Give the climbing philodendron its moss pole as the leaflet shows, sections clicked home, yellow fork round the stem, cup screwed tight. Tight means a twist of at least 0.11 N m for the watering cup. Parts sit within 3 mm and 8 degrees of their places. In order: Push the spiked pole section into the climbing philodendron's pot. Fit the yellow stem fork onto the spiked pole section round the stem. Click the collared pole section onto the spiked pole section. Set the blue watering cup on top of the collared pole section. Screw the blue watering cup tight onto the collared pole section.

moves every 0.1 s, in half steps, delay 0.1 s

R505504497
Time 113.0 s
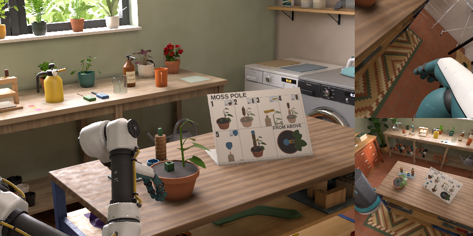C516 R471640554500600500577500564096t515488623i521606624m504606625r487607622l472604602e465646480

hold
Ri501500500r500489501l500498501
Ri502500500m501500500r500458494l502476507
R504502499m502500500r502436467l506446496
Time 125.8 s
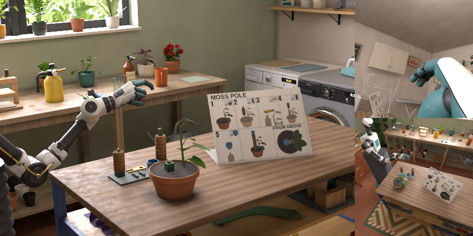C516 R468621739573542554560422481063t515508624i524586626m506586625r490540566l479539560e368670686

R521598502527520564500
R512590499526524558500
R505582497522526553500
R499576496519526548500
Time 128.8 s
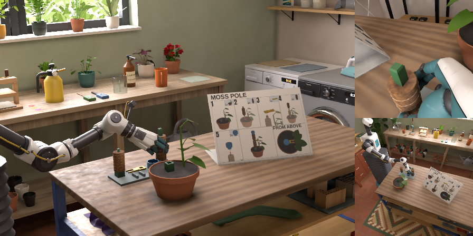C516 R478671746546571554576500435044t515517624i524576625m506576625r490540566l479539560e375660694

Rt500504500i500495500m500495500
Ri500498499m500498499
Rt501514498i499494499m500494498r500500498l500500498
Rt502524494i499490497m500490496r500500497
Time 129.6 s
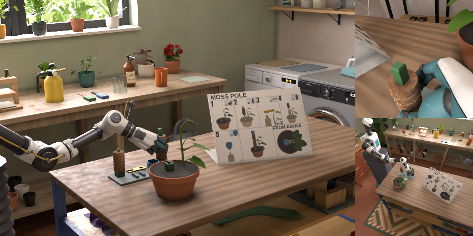C516 R478671746546571554576500435037t515520624i524573625m506572625r490540561l479540555e375660694

Ri498486497r500500497l500500498
Rl500500498
Rr500501497l500500498
hold
R503502505r500501498l500501498
hold
Rt502526493r499501498
hold
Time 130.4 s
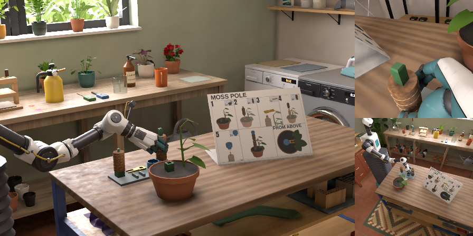C516 R478671746546571554576500435037t515520624i524573625m506572625r490542556l478541551e375660694

hold
R503482505
R502460503
R503448498
R504450488
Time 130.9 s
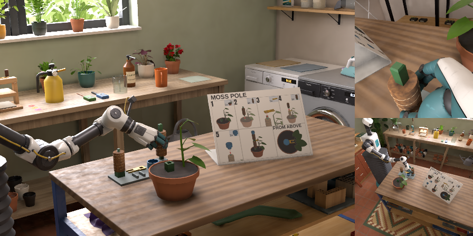C516 R478665745546571554576500435037t515520624i524573625m506572625r490542556l478541551e376659695

R501452460499504498500
R498454431500506500500
R495454413
R496452410500502500500
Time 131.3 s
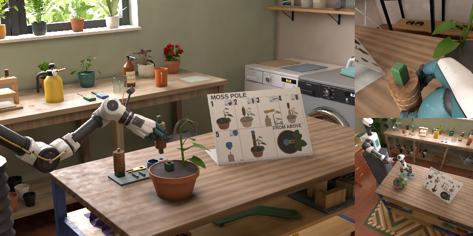C516 R478653731548570553574500433037t515520624i524573625m506572625r490542556l478541551e378661689

R496454407
R498456406500504500500
R502462406
R508466404500504500500
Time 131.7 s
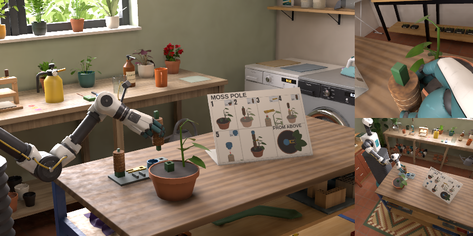C516 R477643710549570552573500431037t515520624i524573625m506572625r490542556l478541551e384664676

R513470400
R517474398498504501500
R525478400496504501500
R532482407496504501500
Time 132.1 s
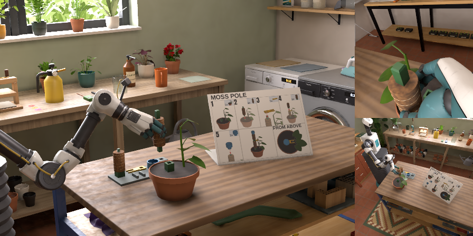C516 R480637687550570550571500430037t515520624i524573625m506572625r490542556l478541551e392663654

R546494419
R556506434498502501500
R550520460
R536526482502500499500
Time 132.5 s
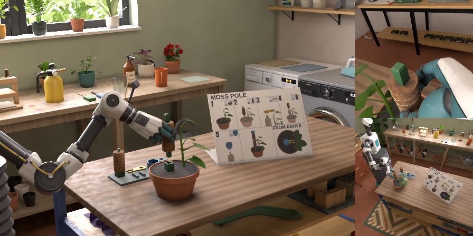C516 R489637673550572549570499429037t515520624i524573625m506572625r490542556l478541551e397658638

R519522496
hold
R504502502500502500500
hold
R502502506
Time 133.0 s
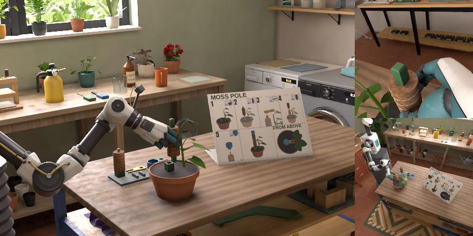C516 R492640671550571550570500429037t515520624i524573625m506572625r490542556l478541551e397657634

R495504518498502501500
R487506531497502502500
R486508536497502502500
R487512531
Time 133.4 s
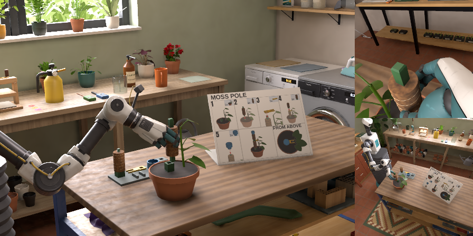C516 R489641675550572548570500428037t515520624i524573625m506572625r490542556l478541551e396659641

R494514519498502501500
R500514510
R502514506
R501514504
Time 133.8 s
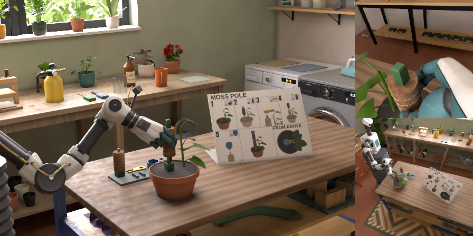C516 R488643678550573547569500428037t515520624i524573625m506572625r490542556l478541551e394661644

hold
R503510505
hold
hold
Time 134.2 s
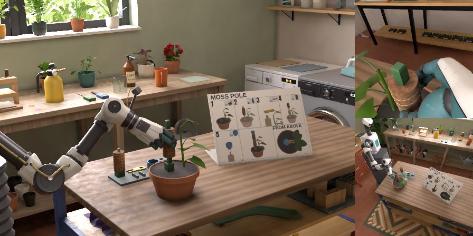C516 R488644678550573547569499428037t516520624i524573625m506572625r490542556l478541551e394661644

R503498505
R503488505
R503488505
hold
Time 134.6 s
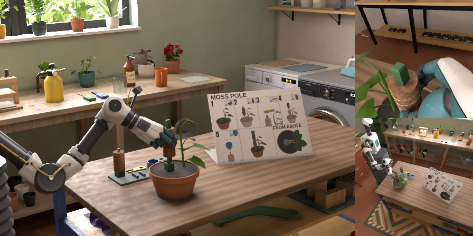C516 R488643678550573547569500428037t515520624i524573625m506572625r490542556l478541551e395661644

hold
hold
hold
R502502503
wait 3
R502508503
R502514503
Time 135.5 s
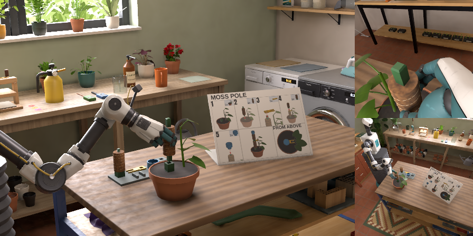C516 R488642678550573547569500428037t515520624i524573625m506572625r490542556l478541551e395660644

R502516503
R502512503
R502510503
hold
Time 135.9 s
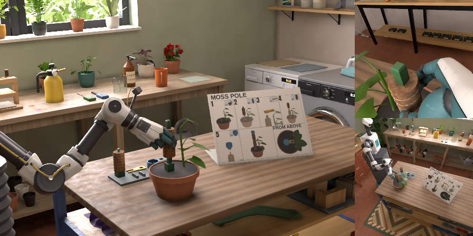C516 R488644678550573547569499428037t516520624i524573625m506572625r490542556l478541551e394661644

hold
R503498505
R503488505
R503488505
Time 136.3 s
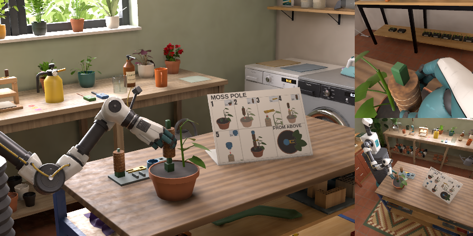C516 R488643678550573547569500428037t515520624i524573625m506572625r490542556l478541551e395661644

hold
hold
hold
R502508503
R501514504498500501500
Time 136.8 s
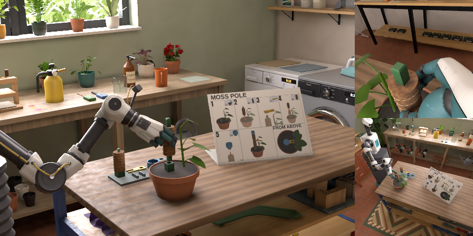C516 R488642678550573547569500428037t515520624i524573625m506572625r490542556l478541551e395660644

R501516504
R502514503
R502510503
R502506503500500500500
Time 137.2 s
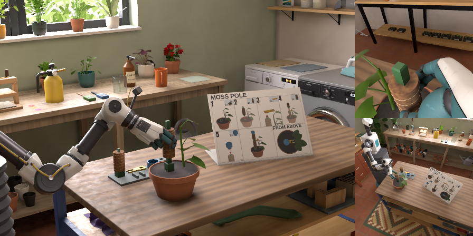C516 R487644678549573547569500428037t516520624i524573625m506572625r490542556l478541551e394661644

hold
hold
R502512503t504538486i498480495m499483494r500501500l500501500
R502522503t504543482i497477494m499480493
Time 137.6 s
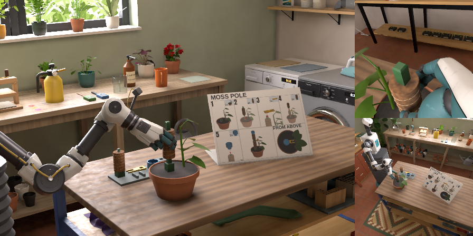C516 R487645678549573547569500428037t516520624i524573625m506572625r490542556l478541551e394661644

R502528503t505544481i497476493m499478492
R502526503i497475492m500478492
R502524503t504543481
R503524505499500498500
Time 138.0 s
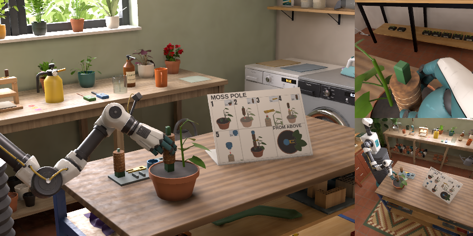C516 R487650678549573547569499428036t516522624i524573626m505572625r490543556l478542551e392663642

R505524504
R505528504498500501500
R505532504
R505534504
